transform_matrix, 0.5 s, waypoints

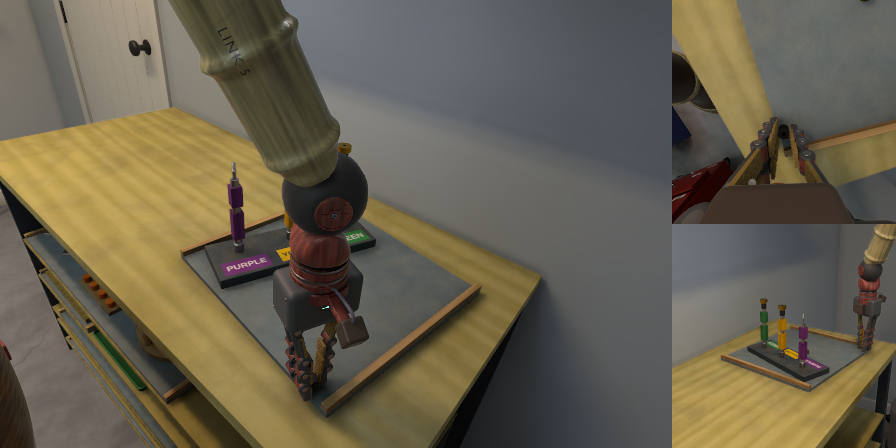R 400 -374 34, 0 1 -100, 87 -50 0, 16. Base. Camera 107 -547 496, 74 40 -54, 51 -85 8
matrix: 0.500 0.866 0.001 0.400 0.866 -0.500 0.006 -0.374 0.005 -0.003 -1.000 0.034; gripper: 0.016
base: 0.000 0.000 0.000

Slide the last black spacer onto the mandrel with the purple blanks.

matrix: 0.500 0.866 0.003 0.468 0.866 -0.500 0.002 -0.257 0.004 0.002 -1.000 0.167; gripper: 0.012
